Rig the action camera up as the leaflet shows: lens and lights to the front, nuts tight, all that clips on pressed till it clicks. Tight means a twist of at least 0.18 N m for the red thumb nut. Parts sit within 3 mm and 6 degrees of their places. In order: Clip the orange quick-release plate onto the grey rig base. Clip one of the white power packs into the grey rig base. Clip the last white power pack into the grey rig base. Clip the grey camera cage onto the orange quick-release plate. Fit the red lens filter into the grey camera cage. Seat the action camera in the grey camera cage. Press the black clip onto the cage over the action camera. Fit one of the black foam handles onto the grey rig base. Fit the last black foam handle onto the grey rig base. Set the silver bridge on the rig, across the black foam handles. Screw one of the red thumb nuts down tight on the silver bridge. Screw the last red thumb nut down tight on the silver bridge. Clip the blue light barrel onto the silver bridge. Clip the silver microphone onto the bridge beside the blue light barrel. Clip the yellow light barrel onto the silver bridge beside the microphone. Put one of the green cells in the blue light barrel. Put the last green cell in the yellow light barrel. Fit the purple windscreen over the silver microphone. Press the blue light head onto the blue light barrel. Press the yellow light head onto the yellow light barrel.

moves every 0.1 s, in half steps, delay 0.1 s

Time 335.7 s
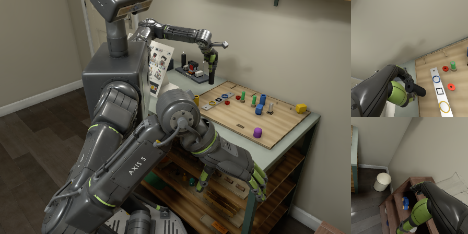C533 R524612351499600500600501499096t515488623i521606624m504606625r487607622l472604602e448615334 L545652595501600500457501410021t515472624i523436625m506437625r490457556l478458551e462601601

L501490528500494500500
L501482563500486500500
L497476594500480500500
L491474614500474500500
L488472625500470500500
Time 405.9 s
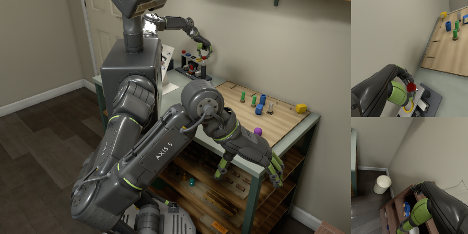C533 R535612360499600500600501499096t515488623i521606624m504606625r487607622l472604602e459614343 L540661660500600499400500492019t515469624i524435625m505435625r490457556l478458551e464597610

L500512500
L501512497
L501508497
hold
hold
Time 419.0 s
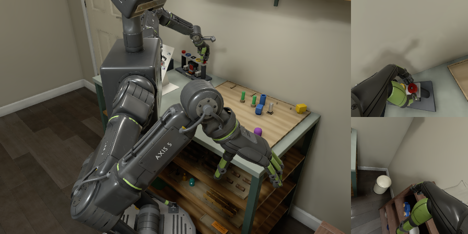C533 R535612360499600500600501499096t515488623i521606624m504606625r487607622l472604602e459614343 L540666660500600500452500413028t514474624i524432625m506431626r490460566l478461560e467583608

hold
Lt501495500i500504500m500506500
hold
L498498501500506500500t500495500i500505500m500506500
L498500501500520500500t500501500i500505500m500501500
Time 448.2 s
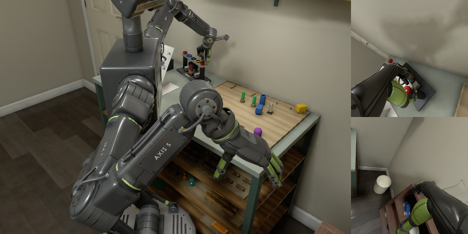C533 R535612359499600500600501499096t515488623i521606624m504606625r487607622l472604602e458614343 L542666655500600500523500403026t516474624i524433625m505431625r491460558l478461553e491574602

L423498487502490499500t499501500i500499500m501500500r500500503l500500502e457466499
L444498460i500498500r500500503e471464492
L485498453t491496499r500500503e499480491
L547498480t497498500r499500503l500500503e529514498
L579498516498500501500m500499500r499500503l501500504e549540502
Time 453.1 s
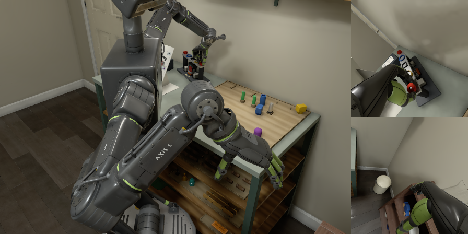C533 R535612359499600500600501499096t515488623i521606624m504606625r487607622l472604602e458615343 L536667652500600500542500409019t515471624i524437625m506435625r490459565l479461559e488576603

L500498500500518500500r500500497
L497498499500530500500t504469487i498514495r500500497l501499498
L497496499500536500500l501499498
L498496501500538500500t501470487i498515495r500500497l500500498
L498498501502538499500l500500498e485478495
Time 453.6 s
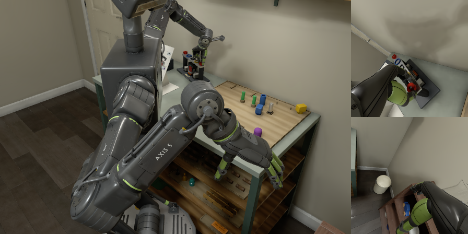C533 R535612359499600500600501499096t515488623i521606624m504606625r487607622l472604602e458615343 L536667652500600499521499402017t519470624i524437625m506437624r490460561l479460555e484574603

L500498500502536499500
L500496500500536500500t497470487m500512495r500499497l500499498
L501496502500532500500
L501498502500518500500
Lt495470487r500499499l500499499
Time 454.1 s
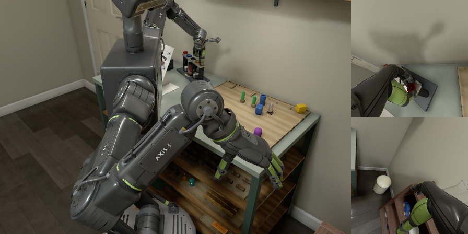C533 R535612359499600500600501499096t515488623i521606624m504606625r487607622l472604602e458614343 L535667652500600500490500401017t520469624i523437625m505438624r490459557l479459552e479570602

L501498502500502500500
hold
Lt493470487r499499499
L500498500500504500500
L500498500500516500500
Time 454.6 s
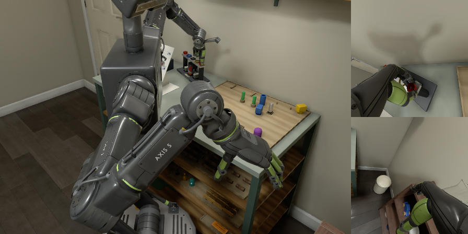C533 R535612359499600500600501499096t515488623i521606624m504606625r487607622l472604602e458614343 L535667652500600499488499401017t519469624i523437625m505437625r490458556l478458551e479569602

L499498498500526500500
L499496498500530500500t493470487
L500498500500528500500
L500498500502518499500t492470487
hold
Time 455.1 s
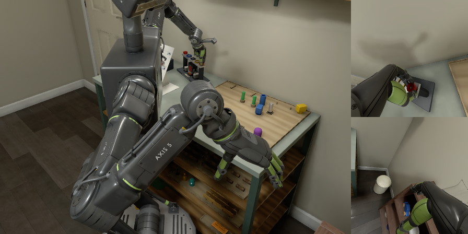C533 R535612359499600500600501499096t515488623i521606624m504606625r487607622l472604602e458614343 L535667652500600500467500406017t519469624i523437625m505437625r490458556l478458551e477568602

Lt491470487
hold
Lt496481494i499511497m500508497
Lt498495499i500503500m500502500
Lt500501500i500498500m500498500
L499498498t500503500i500496500m500496500
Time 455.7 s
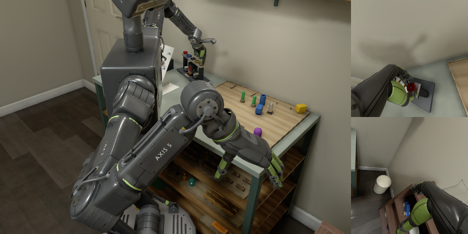C533 R535612359499600500600501499096t515488623i521606624m504606625r487607622l472604602e458614343 L535667652501600500466500406018t519470624i523436626m505437625r490458556l478458551e476568602

Lt499506499i500493499m500493499r500500501l500500501
Lt497511500i500490500m501489500r500500503l500502504
Lt497509500i500493500m501492500r500501503l500501503
Lt497504500r500502507l501502505
L500498500l500500503
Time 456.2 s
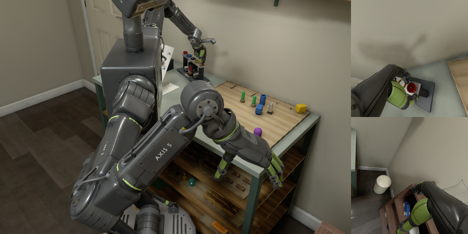C533 R535612359499600500600501499096t515488623i521606624m504606625r487607622l472604602e458614343 L535666652501600500466500406041t517481624i523426626m506425625r490458559l478460554e476567602

Lm500501500r500500504l500500503
L500492500r500500502l500500502
L500470500r500500502
L500444500l501500501e502458477
L499418498l501500501e495446470
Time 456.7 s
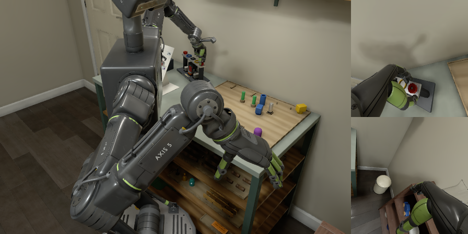C533 R535612359499600500600501499096t515488623i521606624m504606625r487607622l472604602e458614343 L535664652501600500466500406040t515481624i523425626m506426625r490460565l478460558e476565601

L498402497
L499398498
L500408500498500501500t500502501i501498500m500498501
L500426500
L500450500m500498500
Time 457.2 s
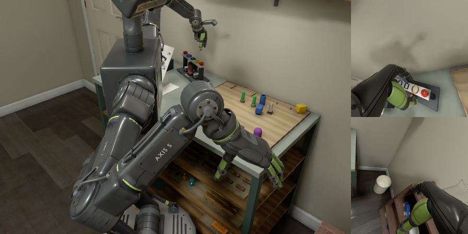C533 R535612359499600500600501499096t515488623i521606624m504606625r487607622l472604602e458614343 L535640652501600500466500406041t515481624i523425626m506426625r490460566l479460559e470553594

L500476500
L502492499
hold
hold
hold
L501502502
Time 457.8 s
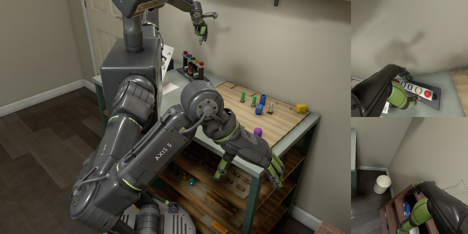C533 R535612359499600500600501499096t515488623i521606624m504606625r487607622l472604602e458614343 L535633652500600500466500406044t515483625i524424626m506424625r490460566l479460559e468551592

L501510502498502501500
L501518502496506500500
L502528503496508500500e488532522
L504538502494510502500e483544530
L509546499494514502500e485554533
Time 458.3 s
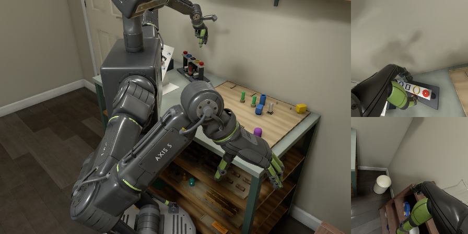C533 R535612359499600500600501499096t515488623i521606624m504606625r487607622l472604602e458615343 L536639652499600496460496408044t515483625i524424626m506424625r490460566l479460559e466558597

L517554497493516500500e489562535
L524564490491520501500e493574538
L534568483491524501500e499582536
L544574472491526501500e509592532
L555574463491528501500e517596527
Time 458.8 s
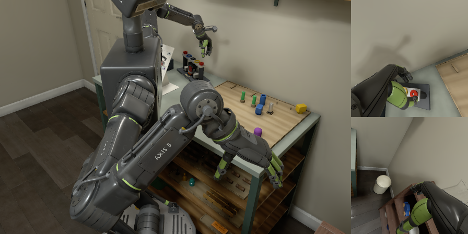C533 R535612359499600500600501499096t515488623i521606624m504606625r487607622l472604602e458615343 L544657648497599488442488419044t515483625i524424626m506424625r490460566l479460559e465579607

L569572452493532500500e527600521
L582566439494536499500e539598513
L592560428496538498500
L598548419498540497500
L603538409500540496500e570582487
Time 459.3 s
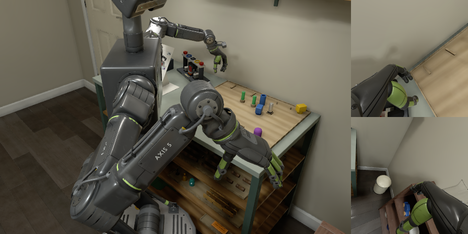C533 R535612359499600500600501499096t515488623i521606624m504606625r487607622l472604602e458615343 L564673633493599484421485441044t515483625i524424626m506424625r490460566l479460559e474601610

L608526401501542494500e576568478
L607510400505542492500e577556473
L602502396505540492500e579548467
L596490397506536491500
L586480401506534491500
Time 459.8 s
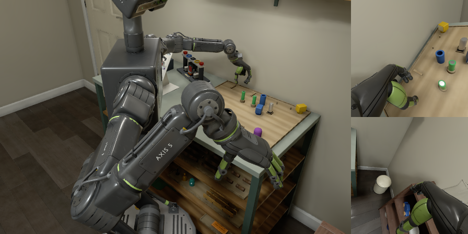C533 R535612359499600500600501499096t515488623i521606624m504606625r487607622l472604602e458615343 L593678606493599490403491476044t515483625i524423626m506424625r490460566l479460559e495620603

L575476408507532493500
L564472417509528492500
L552472429507524493500
L540476444506518494500
L527480457504514495500
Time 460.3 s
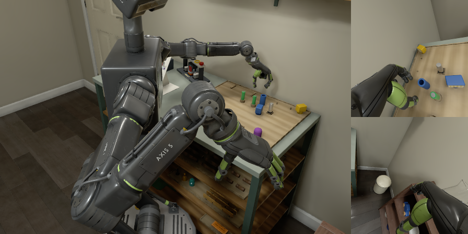C533 R535612359499600500600501499096t515488623i521606624m504606625r487607622l472604602e458615343 L612672584498600498400498502044t515483625i524423626m506424625r490460566l479460559e512624593

L515486474502508496500
L505494490502504499500
L501498497
hold
hold
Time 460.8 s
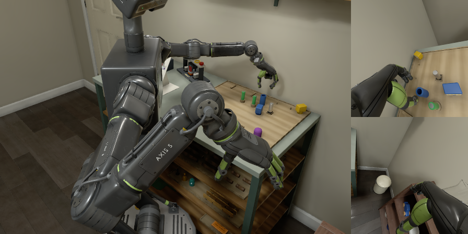C533 R535612359499600500600501499096t515488623i521606624m504606625r487607622l472604602e458615343 L615670579499600500400499508044t515483625i524423626m506424625r490460566l479460559e516624590

hold
hold
L497498502
L495498503
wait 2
L498500501
L500514500499500498500
L499528498
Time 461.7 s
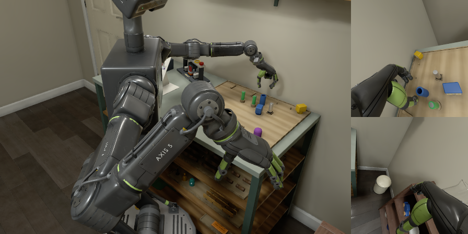C533 R535612359499600500600501499096t515488623i521606624m504606625r487607622l472604602e458615343 L615670579499600500400499508044t515483625i524423626m506424625r490460566l479460559e516624590

L497532499
L498528501
L498516501
L498504501
hold
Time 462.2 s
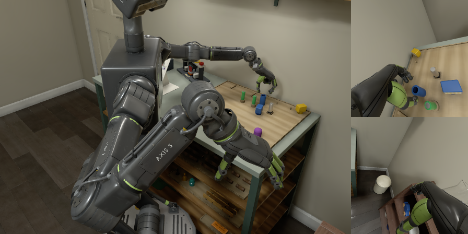C533 R535612359499600500600501499096t515488623i521606624m504606625r487607622l472604602e458615343 L615677579500600500400500508044t515483625i524423626m506424625r490460566l479460559e515627589

hold
L497512502
L494526502
L496530500
L498528501
L498526501
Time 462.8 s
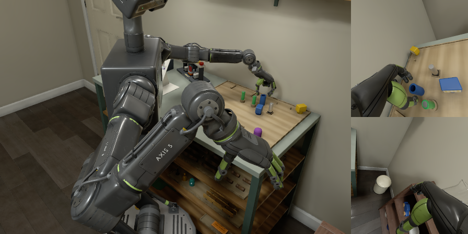C533 R535612359499600500600501499096t515488623i521606624m504606625r487607622l472604602e458615343 L614682579500600500400500508044t515483625i524423626m506424625r490460566l479460559e515629589

L497524499t500493500i500507500m500506500
L497514499t500486500i500513500m500512500
Lt500486500i500513500m500512500
Lt500492499i500506500m500508500
Lt500492497i499504498m500503498r500500499
